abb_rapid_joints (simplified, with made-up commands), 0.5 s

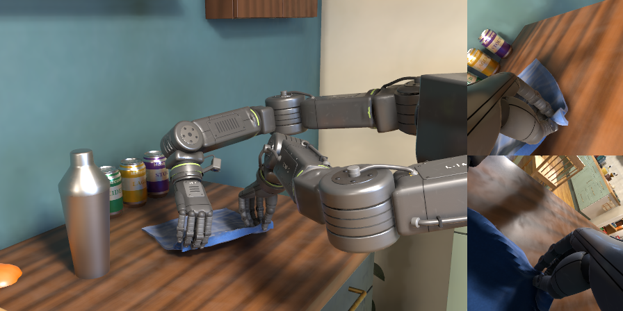R joints 78 52 -83 84 117 -70 -80, 531 -211 34, 12 2 -99, -21 98 0, 0, tips 13 33 104, 19 46 105, 3 46 105, -10 41 102, -24 43 92. L joints 78 -10 -90 85 61 -56 29, 387 -265 34, 1 -2 -100, -32 95 -2, 0, tips 13 -33 104, 17 -46 106, 4 -45 105, -11 -39 103, -23 -41 92. Torso joints 722. Camera 648 702 444, -20 -95 -25, -98 21 -2
T_ROB_R: MoveAbsJ [78.2,52.1,-83.0,84.4,117.2,-70.1,-79.8], v10, fine, tool0;
T_ROB_R: g_MoveTo 0.3;
T_ROB_R: Set_thumb [12.6,33.4,103.7];
T_ROB_R: Set_index [18.8,46.2,105.0];
T_ROB_R: Set_middle [3.1,46.2,105.1];
T_ROB_R: Set_ring [-10.4,41.1,102.4];
T_ROB_R: Set_little [-23.6,42.9,91.8];
T_ROB_L: MoveAbsJ [78.2,-10.0,-90.3,85.1,60.6,-56.1,28.9], v10, fine, tool0;
T_ROB_L: g_MoveTo 0.4;
T_ROB_L: Set_thumb [13.1,-32.7,103.6];
T_ROB_L: Set_index [17.0,-46.2,105.8];
T_ROB_L: Set_middle [3.7,-45.2,105.0];
T_ROB_L: Set_ring [-10.6,-39.5,102.7];
T_ROB_L: Set_little [-22.8,-40.9,91.9];
Set_torso [722.2];

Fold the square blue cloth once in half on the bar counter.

T_ROB_R: MoveAbsJ [79.0,49.2,-84.2,86.2,115.2,-65.5,-73.0], v80, fine, tool0;
T_ROB_R: g_MoveTo 0.0;
T_ROB_R: Set_thumb [15.5,53.4,94.7];
T_ROB_R: Set_index [17.1,35.1,100.0];
T_ROB_R: Set_middle [3.7,39.7,102.2];
T_ROB_R: Set_ring [-10.4,41.0,102.4];
T_ROB_R: Set_little [-23.5,42.8,91.8];
T_ROB_L: MoveAbsJ [79.1,-2.6,-90.1,92.2,64.5,-56.4,24.6], v100, fine, tool0;
T_ROB_L: g_MoveTo 0.0;
T_ROB_L: Set_thumb [14.8,-52.9,94.6];
T_ROB_L: Set_index [16.4,-31.9,99.8];
T_ROB_L: Set_middle [4.1,-39.3,102.0];
T_ROB_L: Set_ring [-10.5,-38.7,102.5];
T_ROB_L: Set_little [-22.6,-40.8,91.9];
